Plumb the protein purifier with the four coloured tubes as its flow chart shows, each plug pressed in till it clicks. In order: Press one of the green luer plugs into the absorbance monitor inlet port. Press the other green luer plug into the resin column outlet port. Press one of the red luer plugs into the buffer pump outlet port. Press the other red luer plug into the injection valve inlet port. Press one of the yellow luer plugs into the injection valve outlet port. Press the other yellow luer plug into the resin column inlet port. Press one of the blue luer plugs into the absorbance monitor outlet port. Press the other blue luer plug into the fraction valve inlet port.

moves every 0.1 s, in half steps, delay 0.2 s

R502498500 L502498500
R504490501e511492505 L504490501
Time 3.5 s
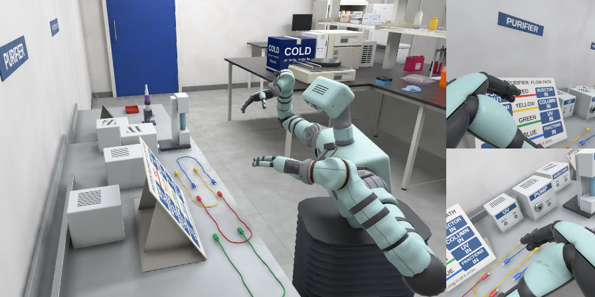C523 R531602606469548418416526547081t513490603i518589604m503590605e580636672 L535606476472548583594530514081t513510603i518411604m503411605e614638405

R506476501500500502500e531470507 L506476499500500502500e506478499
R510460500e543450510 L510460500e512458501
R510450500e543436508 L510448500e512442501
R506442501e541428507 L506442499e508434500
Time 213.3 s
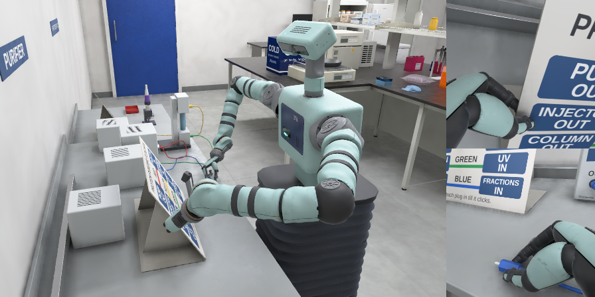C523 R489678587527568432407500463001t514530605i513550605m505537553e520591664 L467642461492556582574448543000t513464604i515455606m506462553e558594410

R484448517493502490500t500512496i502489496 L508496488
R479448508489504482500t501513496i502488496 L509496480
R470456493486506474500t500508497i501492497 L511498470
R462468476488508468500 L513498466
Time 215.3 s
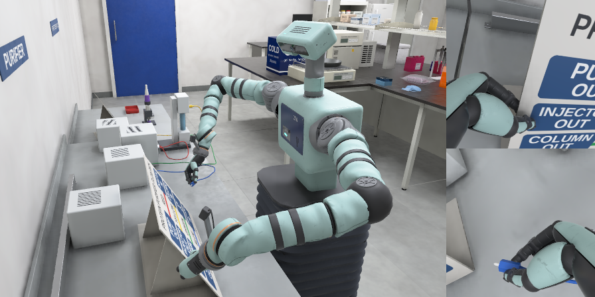C523 R472661552516543411438574525001t513531605i514551606m506537552e497588646 L482642417492556582574448543000t514465605i515455606m506462553e574590406

R509504504496518485500 L507496485
R507504503497514488500 L506496492
Rm500500501
R504498502
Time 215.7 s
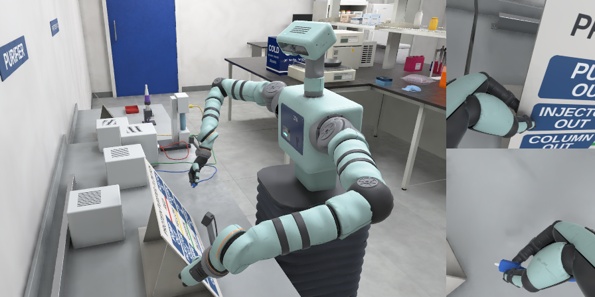C523 R474663552508539408452582531002t513530605i513551606m506537553e498590647 L483642414492556582574448543000t514465605i515455606m506462553e575590406

R504498502500500500500
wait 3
R501496503
L501496503
R501498503
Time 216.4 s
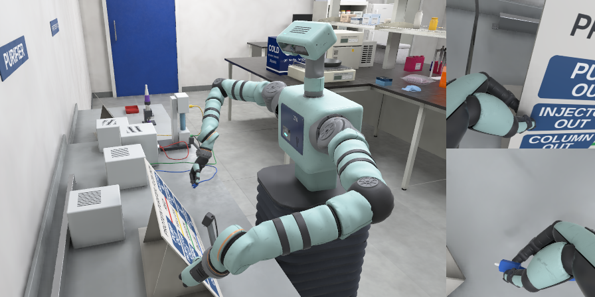C523 R474663552508539408453582531002t513530605i513551606m506537554e498590647 L483642414492556582574448543000t514465605i515455606m506462553e575590406

hold
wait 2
R478488486502508496500
R454480466504518495500
R438480452507524494500t502508497i501491497
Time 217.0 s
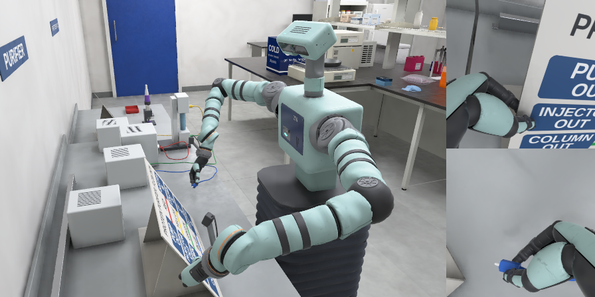C523 R473663552508540408453583532002t513530605i513551606m506537554e497590646 L483642414492556582574448543000t513465605i515455606m506462553e575590406

R429482444505528494500t502510497i502490497e454504433
R429486439503530493500t502511496i502488496m500500499e454506426
R429492435501532494500t501513496i502487495e459516422 Le497494501
R430494431498534495500t501514495i502485494e465522418
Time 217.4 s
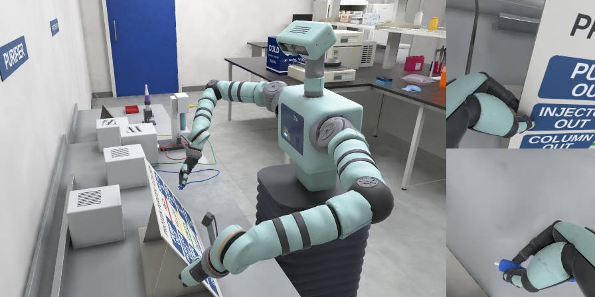C523 R458659541493543410465583543001t514530605i513551606m506537554e487591632 L483642414492556582574448543000t513465605i515455606m506462553e575590406

R432494432495536496500t502515494i503484494e470524416
R435500431494536499500t502516494m500501500
R439508431491534500500
R450520436489530504500
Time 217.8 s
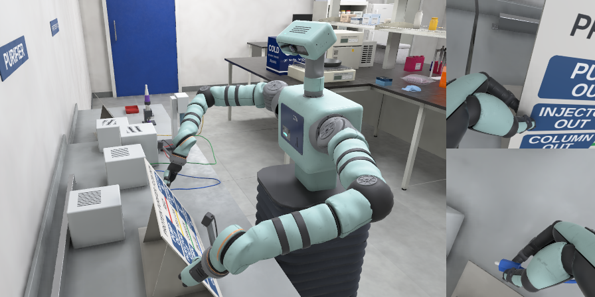C523 R442659525473542413481586548001t515530605i513550605m506537553e481596614 L483643414492556582574448543000t514465605i515455606m506462553e575589406

R463532446489526506500
R473532457489520504500
R482526468494514504500
R490516482496510505500
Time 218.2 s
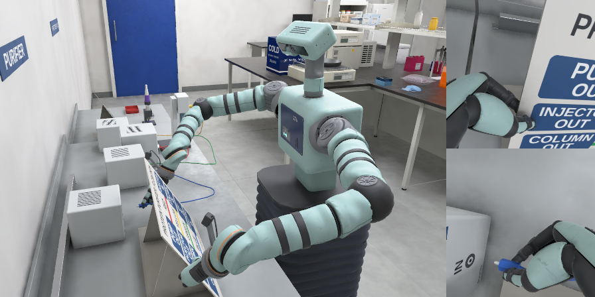C523 R431664512455535418489589544001t515531604i514550605m506538553e480605599 L483643414492556582574448543000t514465605i515455606m506462553e575589405

hold
Rt501513496i502487495
R503496503500500500500t500508497i500491497
Rt500507498i500492498
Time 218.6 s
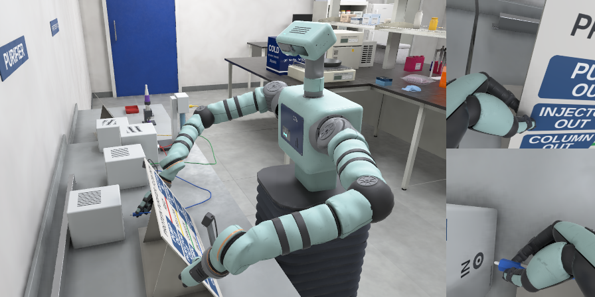C523 R428667508450532420490590543001t515531605i514550605m506538553e481608595 L483642414492556582574448543000t514465605i515455606m506462553e575589406

hold
R501498503i501492498m500499501
R499498502
R492498499498498504500
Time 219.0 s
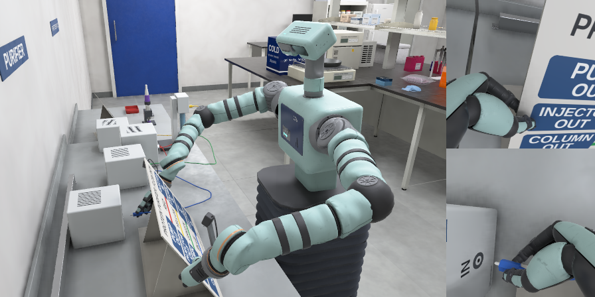C523 R429667508450533420490590543002t514530605i513551606m506538553e481608595 L483642414492556582574448543000t514465605i515455606m506462553e575589405

R483498494498494505500
R481498494
R485496495499498502500
R487496499
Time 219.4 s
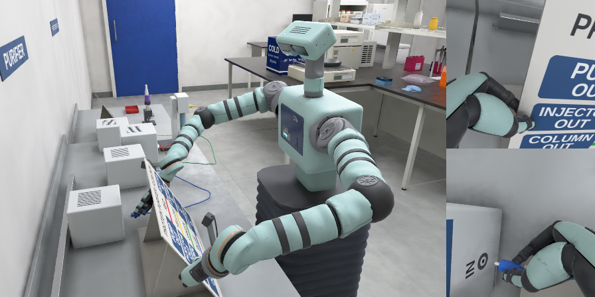C523 R426668507451531418487590542002t514530605i513551606m506537554e481609593 L483642414492556582574448543000t514465605i515455606m506462553e575589405

R494496499499500502500
R496496500 Lt504486494i502516493
R497498501
R499496502
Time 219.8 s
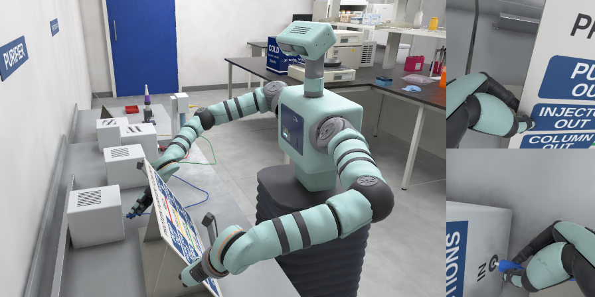C523 R423667506451530418486590541002t514530605i513551606m506537554e481609592 L483642414492556582574448543000t514465605i515455606m506462553e575589405

R499496502
hold
Rt501508498i501491497
Rt501512496i502488495
